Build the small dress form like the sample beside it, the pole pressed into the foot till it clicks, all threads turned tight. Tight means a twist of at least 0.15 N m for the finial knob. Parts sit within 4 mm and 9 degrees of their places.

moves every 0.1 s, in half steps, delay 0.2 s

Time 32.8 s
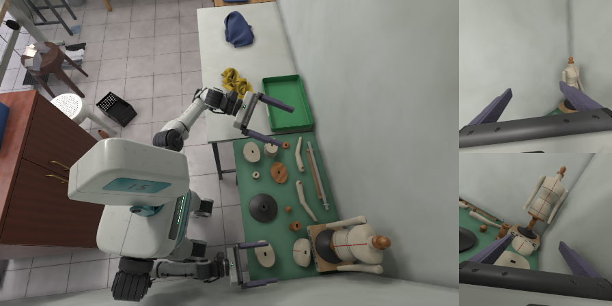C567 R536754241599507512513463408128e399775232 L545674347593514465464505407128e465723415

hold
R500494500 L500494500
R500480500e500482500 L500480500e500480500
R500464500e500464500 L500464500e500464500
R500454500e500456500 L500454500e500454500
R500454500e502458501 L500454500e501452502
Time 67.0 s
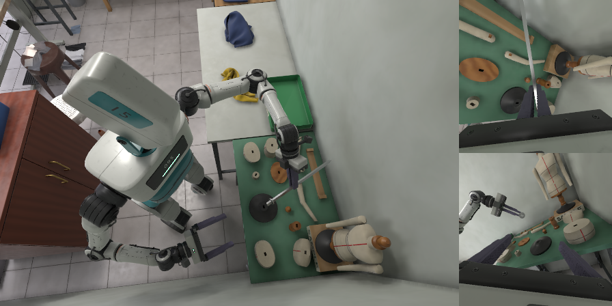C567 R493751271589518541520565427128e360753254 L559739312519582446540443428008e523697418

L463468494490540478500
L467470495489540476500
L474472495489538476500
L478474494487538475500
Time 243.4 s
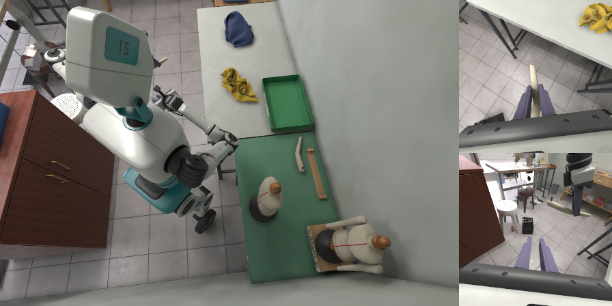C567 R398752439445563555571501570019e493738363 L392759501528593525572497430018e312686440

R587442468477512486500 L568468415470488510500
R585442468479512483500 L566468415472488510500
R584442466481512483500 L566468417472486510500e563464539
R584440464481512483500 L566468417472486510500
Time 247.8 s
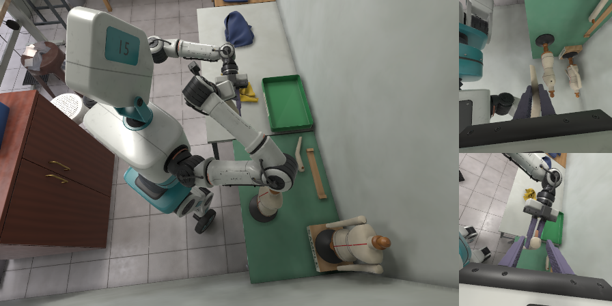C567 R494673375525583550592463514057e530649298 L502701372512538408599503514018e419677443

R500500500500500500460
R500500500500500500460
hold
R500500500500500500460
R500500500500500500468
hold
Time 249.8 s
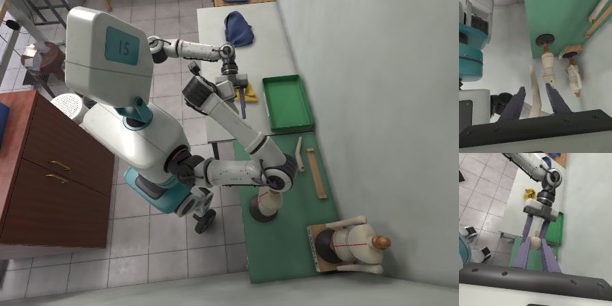C567 R494673375525583550592463514026e530649298 L501700374512538408599504514055e419677443

L492470575
R508482500e495494495 L493478556
R523448502e493488498 L497488526
R546440493501500498500e498500494
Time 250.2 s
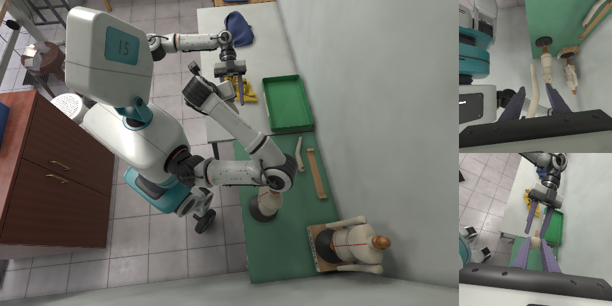C567 R495672375525583550592463514026e529649298 L500695387512538408599503514055e417675444

R571462478503502495500e507524471 L499500498
R587490463504502493500e511548449
R595510455504502491500e510564439
R594522451504502491500
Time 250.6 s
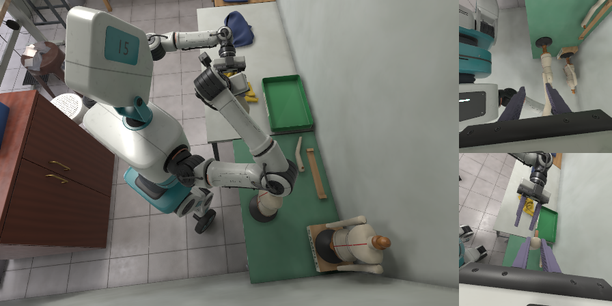C567 R508663371527581551591461513026e530654292 L500694388512538408599503514055e417675444

R591526448502502493500
R591528446502504493500
R588530442502504493500
R585532439503502495500
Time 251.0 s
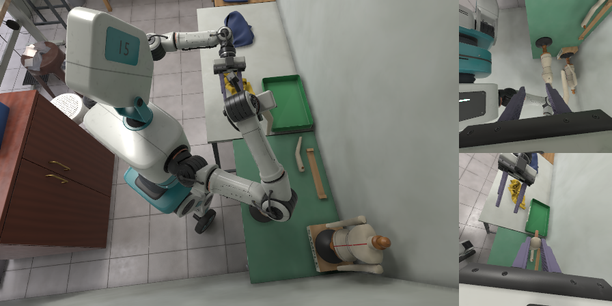C567 R529669360532579553589456511026e531670278 L500694388512538408599503514055e417675444

R582532438503502497500
R578534437503502497500
R575536434
R571538428e464554460
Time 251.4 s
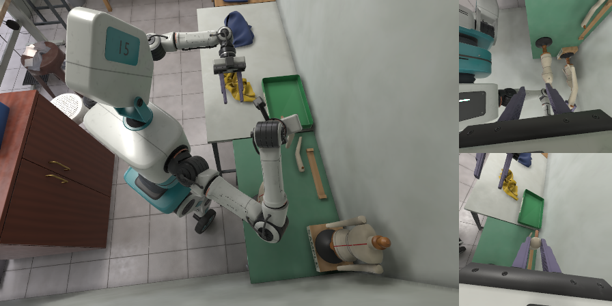C567 R549677344535576555588453509026e525686265 L500694388512538408599503514055e417675444

R567540426500500500500e466552468
R562540423502500501500e468546474
R557542420501502502500e466540474
R550546418499500504500e463528473
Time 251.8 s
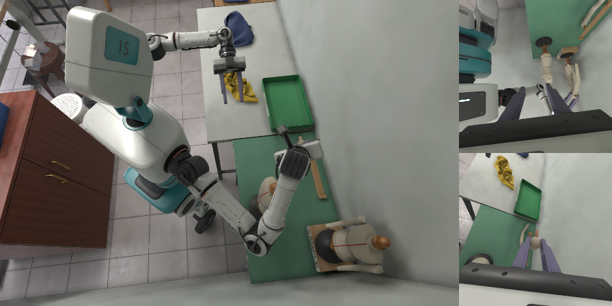C567 R562685330534576556588454508026e517697257 L500694388512538408599504514055e417675444

R541546414500500506500e461516471
R531548408498500509500e455504467
R517550406497500511500e450488462
R501550406498498515500e446478461
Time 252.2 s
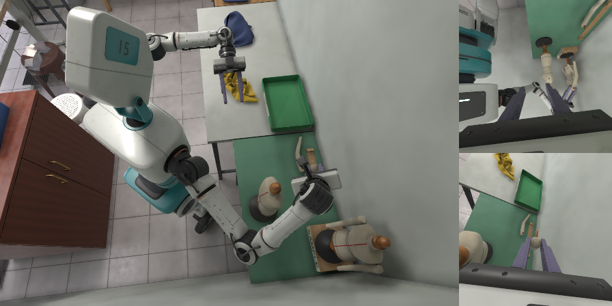C567 R572695311530577556591458509026e508701251 L500694388512538408599504514055e417675444

R483546407497498518500e444472464
R462544409496498522500e443466466
R441540415494496524500e435456466
R425534425494496524500e431450469
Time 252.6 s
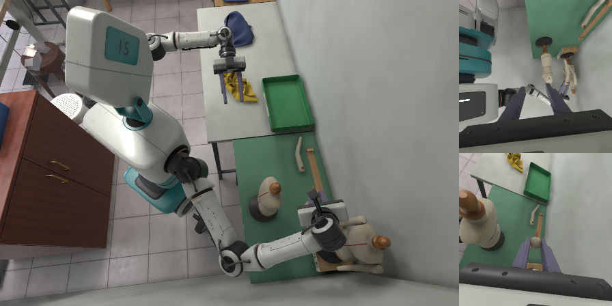C567 R567707288516582554596474511026e496695243 L500694388512538408599504514055e417675444

R412526437495496526500e427444475 Le500500500
R400520447495496526500e426450481
R395514457493496527500e434466487
R417508471495496520500e452480492
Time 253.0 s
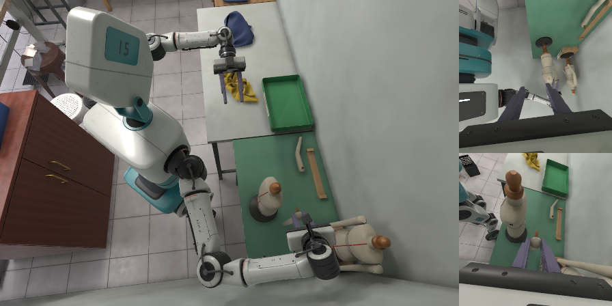C567 R550712276501586551598490514026e480684237 L500694388512538408599504514055e417675444

R461504486499498511500e479484498
Re494494500
hold
hold
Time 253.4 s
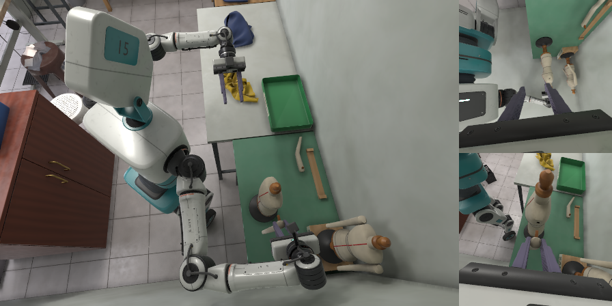C567 R539713272492586550599500516026e473681236 L500694388512538408599504514055e417675444

R497500519
R494500539498502499500
R496500537
R496500524
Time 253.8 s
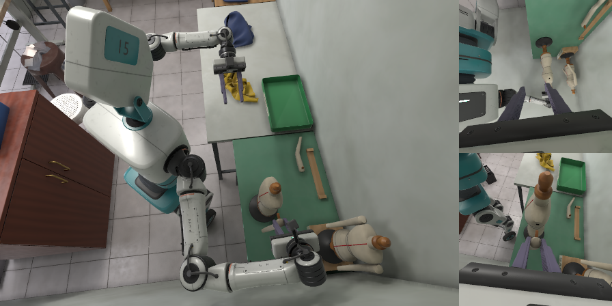C567 R538713276493587549599500515026e473681236 L500694388512538408599504514055e417675444

R499500511
hold
R501500502
hold
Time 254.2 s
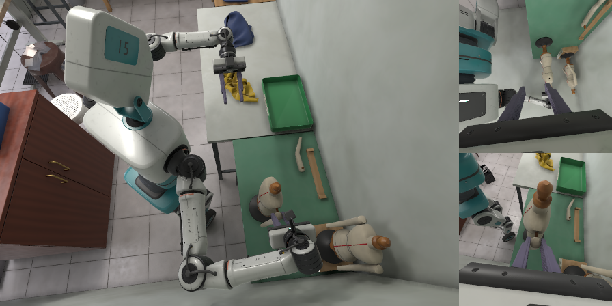C567 R538713279493587549599500515026e473681236 L500694388512538408599504514055e417675444

R501500502
R499500511
R498500521
R498500517
hold
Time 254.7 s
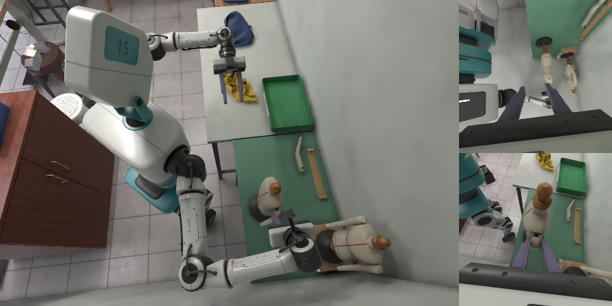C567 R537713281493587549599500515026e473681236 L500694388512538408599504514055e417675444

hold
hold
R502500499500500500532
hold
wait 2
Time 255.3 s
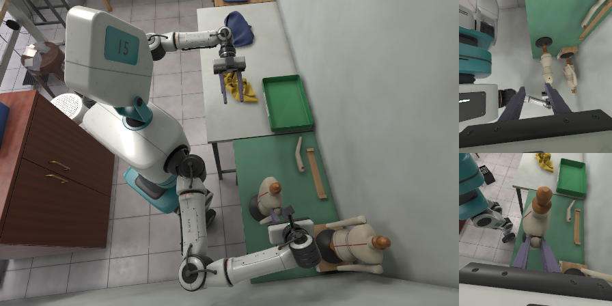C567 R537713282493587549599500516026e473681236 L499694388512538408599503514055e417675444

R500500500
hold
R500486492
R504460476
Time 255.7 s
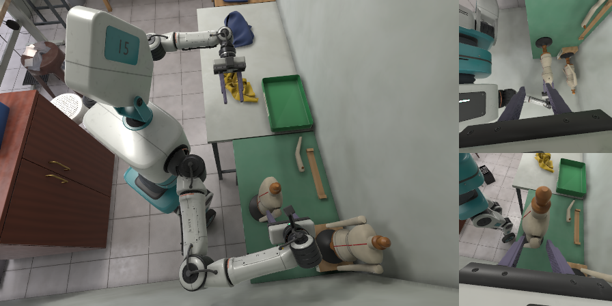C567 R537713282493587549599500515058e473681236 L500694388512538408599504514055e417675444

R512438476501504498500
R523432492504512491500
R531434508506520484500
R536440517509526481500
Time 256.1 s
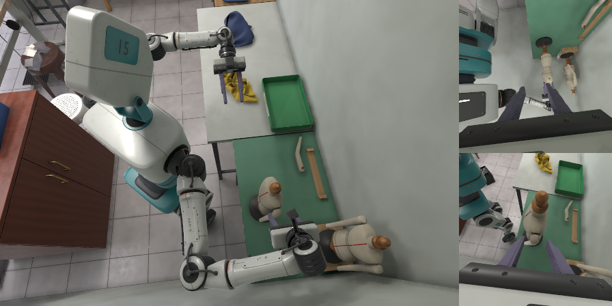C567 R539704278496587550599498513058e475676237 L500694388512538408599504514055e417675444

R532446518513530480500
R527450513516530481500
R523452508518530483500e480526495
R520456505519530484500e495546495
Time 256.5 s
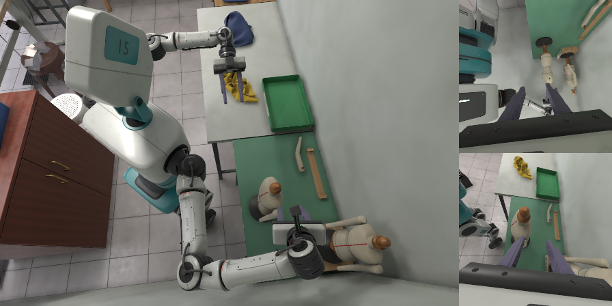C567 R546691282518582555598484492058e470676236 L500694388512538408599504514055e417675444

R517460502521530486500e501562496
R515464500521530486500e504566499
R512468499522530488500e507568502
R512472499522528490500e516568506
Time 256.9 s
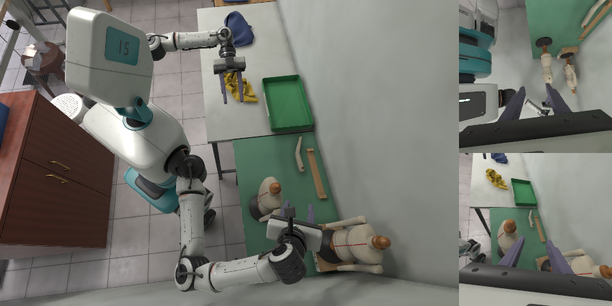C567 R551681282543569559590475464058e470688235 L500694388512538408599503514055e417675444

R513478503524526489500e517568510
R513486503526526491500e516574514
R513492509527526493500e520574519
R513498517527526493500e526576526
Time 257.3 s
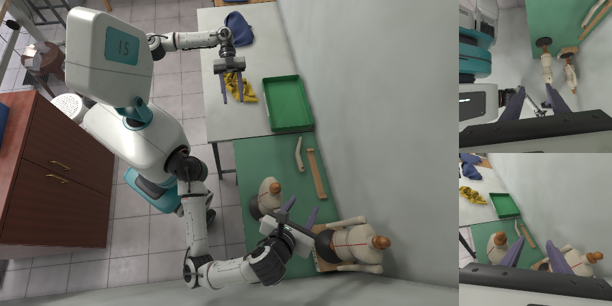C567 R553676283558555560580476444058e473703237 L500694388512538408599504514055e417675444

R513500532529522494500e532578533
R513500548532518495500e533576538
R510498566534514497500e542572546
R503490584536508496500e539562545
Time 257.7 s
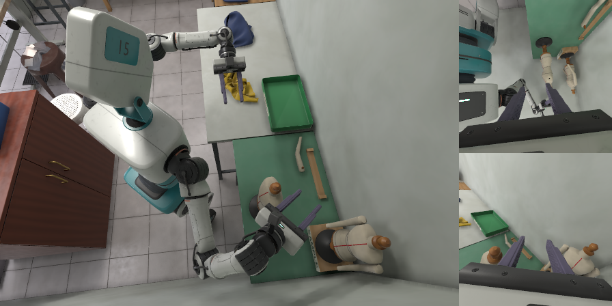C567 R556675288571539558567487427058e479720244 L500694388512538408599504514055e417675444

R494478599537502498500e530538533
R485464604536496502500e523512516
R483466580528494503500e518498505
R490484538e509498502
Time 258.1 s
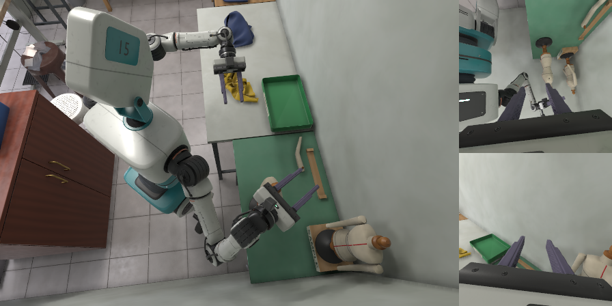C567 R555671310575520564563510423058e486729252 L500694388512538408599504514055e417675444

hold
hold
hold
hold
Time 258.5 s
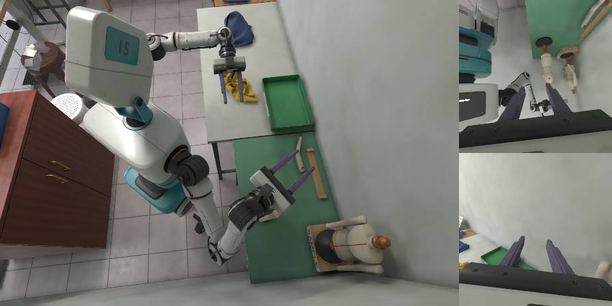C567 R554668315574516566564514425058e488728252 L500694388512538408599504514055e417675444

R484472533512498505500
R469442569524496512496
R460428580525496516500e568428491
R458424572524496520500e583410500
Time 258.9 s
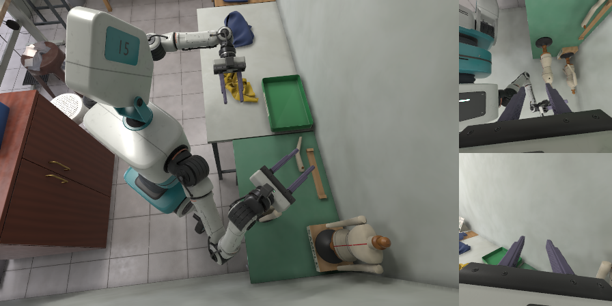C567 R551662322572514568564524427058e492723250 L500694388512538408599504514055e417675444

R456424566522500525500e595386513
R457424564519504530500e606366537
R462430565515506533500e610358569
R466440565514508536500e602364598
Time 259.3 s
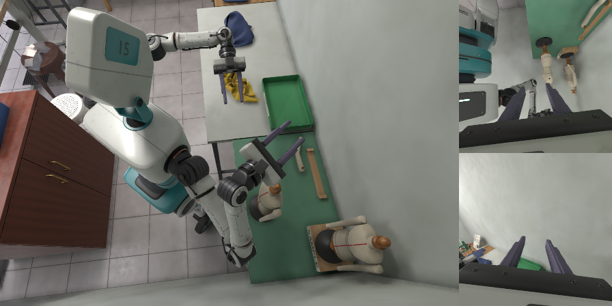C567 R542648335570515570559543432054e513699254 L500694388512538408599504514055e417675444

R473450568512510534500e580376609
R480462570510510535500e554390612
R487476574508510535500e531410597
R496488576504512536500e513424575
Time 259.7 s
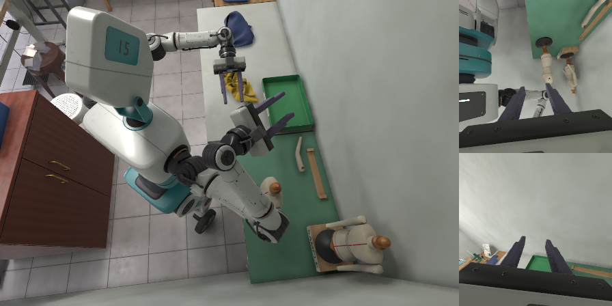C567 R536636349568527568541563434054e530671277 L500695388512538408599504514055e417675444

R504498574501512535500e500438554
R510508572501514535500e495448541
R519520569501514535500e493458533
R526528570499514534500e493466529
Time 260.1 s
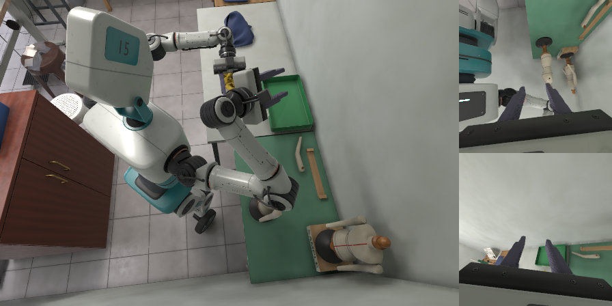C567 R535634365564545562516572432054e531656291 L500694388512538408599504514055e417675444

R531538568496516532500e491468527
R535546565496518532500e496478537
R538554562496518532500e504490545
R541564559494520531500
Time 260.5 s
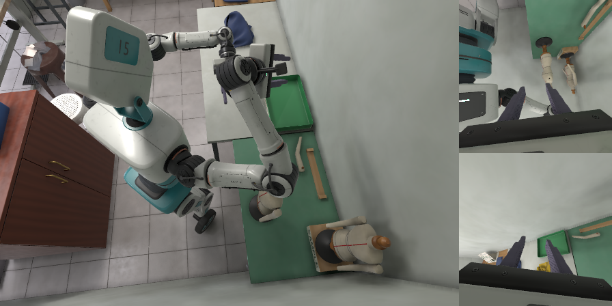C567 R541641380558562553488571430054e530650298 L500695388512538408599504514055e417675444

R544572554493522529500
R547578549492522529500
R547586543491522527500
R548592537490524524500
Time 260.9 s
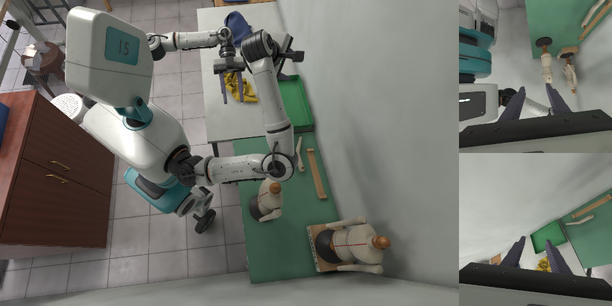C567 R552658394547579539457559431054e532650309 L500694388512538408599503514055e417675444

R547596528489524522500
R546598523489524522500
R544600517489524520500
R542602511486524518500e505526534
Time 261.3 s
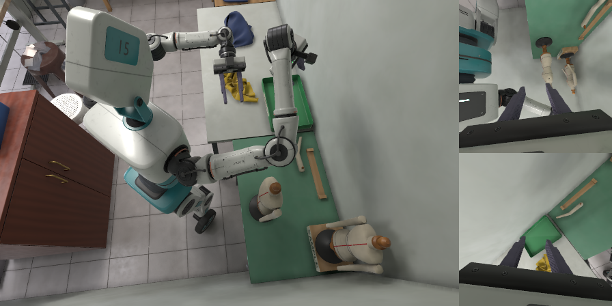C567 R562679401537590524436543437054e534655319 L500694388512538408599504514055e417675444

R538602504486524516500e503522534
R536602496487524514500e507530531
R532604489487524512500
R533606483484524511500
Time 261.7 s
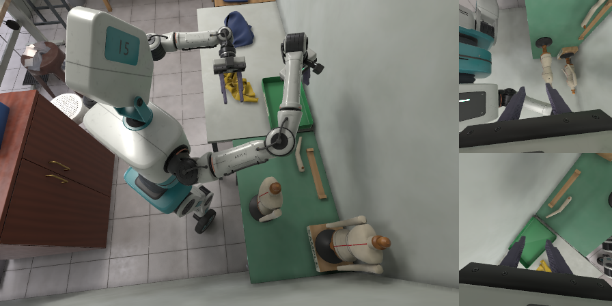C567 R570698402529595510422529445054e535661328 L500694388512538408599503514055e417675444

R529606477484522511500
R526604474484522509500
R524602466483522507500
R520602461483522507500
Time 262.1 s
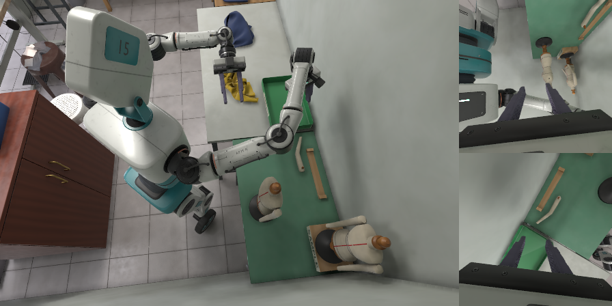C567 R576722398521598494411516457054e536670334 L500694388512538408599503514055e417675444

R518600453481522507500
R515598450481522505500
R512596445480520503500
R511594441480520503500
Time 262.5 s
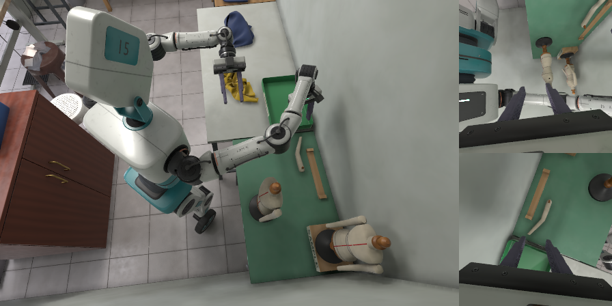C567 R581747388512596475404505474054e536680339 L500694388512538408599504514055e417675444

R508592440482520501500
R507586442482518501500
R504552462488510501500
R501516487
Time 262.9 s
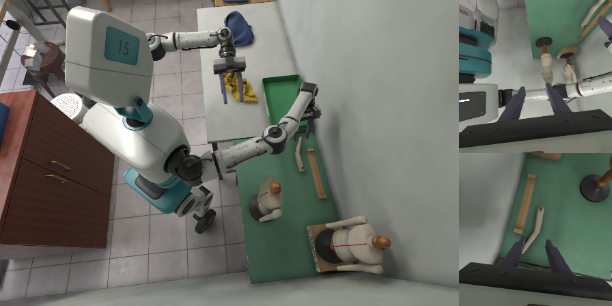C567 R583765376506592461401501486054e535691343 L500694388512538408599504514055e417675444

hold
hold
hold
hold
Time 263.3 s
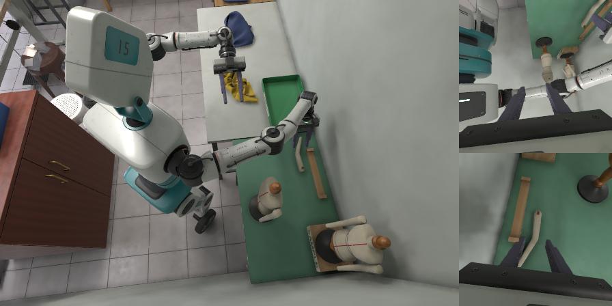C567 R583769373505591458401500489054e534693343 L500694388512538408599504514055e417675444

R501526489
R502552477
R504564470
R503558474
R500548479
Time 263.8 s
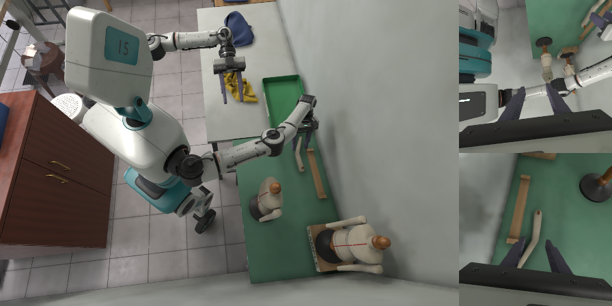C567 R583776369505591458401500489054e535697341 L500694388512538408599504514055e417675444

R502536483
R502520491
hold
hold
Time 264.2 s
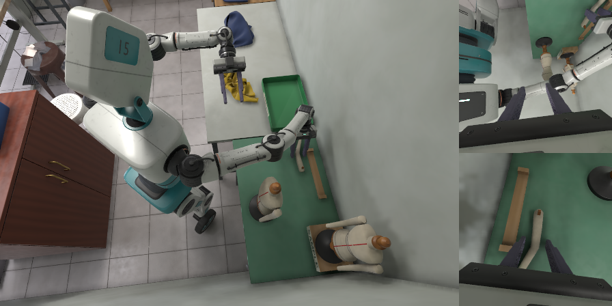C567 R584786365505591458401500489054e535700339 L500694388512538408599504514055e417675444

R500500500500500500460
R500500500500500500460
R500500500500500500460
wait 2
R500500500500500500467
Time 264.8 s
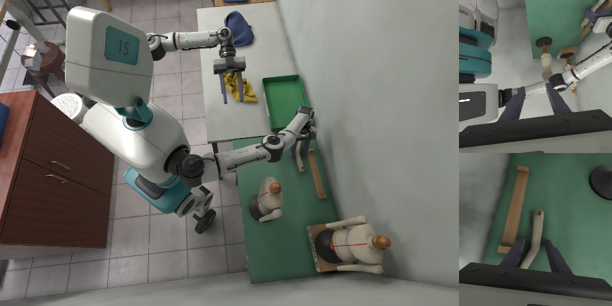C567 R584786365505591458401500489024e535700339 L500694388512538408599504514055e417675444

hold
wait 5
R500466500
R498432501
R495412504
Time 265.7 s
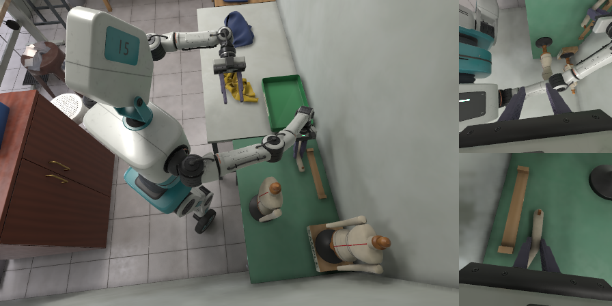C567 R584781365505591458401500489023e536699338 L500694388512538408599504514055e417675444

R490406509
R485402513
R477400515e501446489
R469400515498498501500
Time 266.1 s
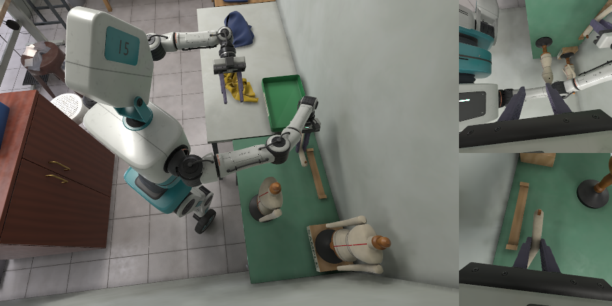C567 R581761367505591458401500489023e538688333 L500694388512538408599504514055e417675444

R463402515498496501500
R456406514501496502500e499452488
R452408515501494502500e493434496
R457408518498492501500e483424507
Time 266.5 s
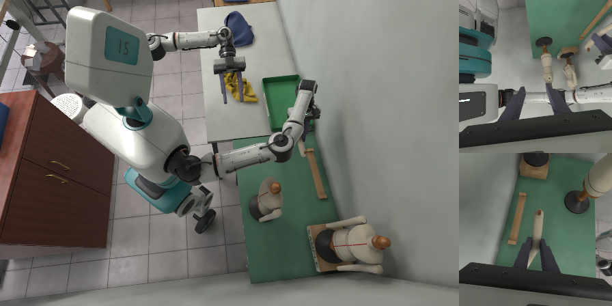C567 R573739370506591459401500486023e538677330 L500694388512538408599504514055e417675444

R469412523498492501500e478430517
R485444514e483456515
hold
R502500499
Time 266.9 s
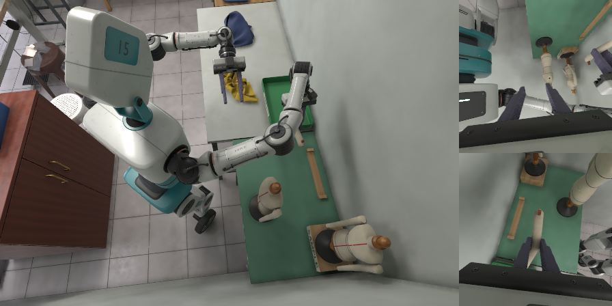C567 R567724374508591458402500481023e535663332 L499694388512538408599503514055e417675444

hold
hold
B500500494
B500500484
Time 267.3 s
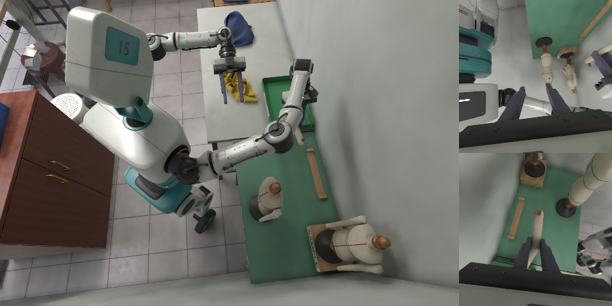C567 R567724374508591458402500481023e535663332 L500694388512538408599503514055e417675444

B501500473
R501502496 B501500463
L501500498 B501500453
B501500444
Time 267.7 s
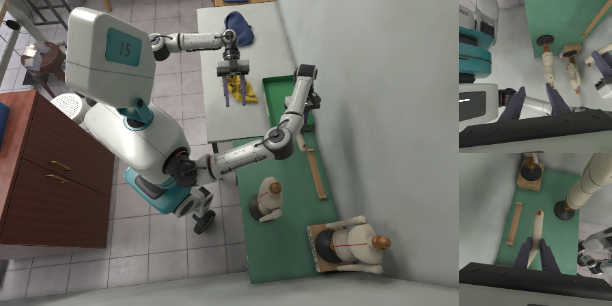C567 R570725362505590458401500489023e534663322 L503694381505538408600503507055e425675444

B501500436
B501500430
R499498498 B501500426
L499500498 B501500424
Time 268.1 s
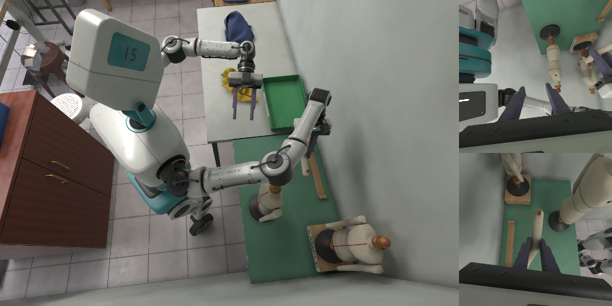C567 R571725331497591458400500508023e529663299 L510694362487538408599504488055e445675439

B502500423
R500500500 B502500423
B502500424
B501500428
